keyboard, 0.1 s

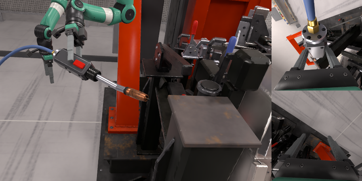R -405 616 1015, 0 100 0, -55 0 84, 80. L -177 346 675, 16 51 -84, 25 81 54, 52. Base. Camera 1571, 5 54 84, 100 -9 0

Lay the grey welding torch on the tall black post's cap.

L> d15 r10 s14 l1 x10
